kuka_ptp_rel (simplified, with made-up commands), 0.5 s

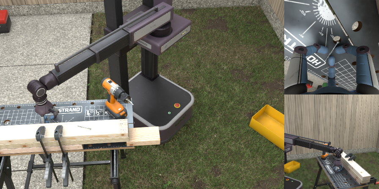R joints 93 217 225 0 -90 19, -4 -880 779, 0 0 -100, -38 -93 0, 22, tips 0 -19 133, 17 9 132, -17 10 133. Torso joints 545. Camera 1116 -1350 2145, -46 51 -73, 75 66 -1

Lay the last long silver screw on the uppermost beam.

GRIP(9.0)
SET_thumb({thumb_x 0.0, thumb_y 7.1, thumb_z 0.1})
SET_index({index_x -5.6, index_y -3.2, index_z 0.4})
SET_middle({middle_x 7.9, middle_y -4.3, middle_z -0.2})
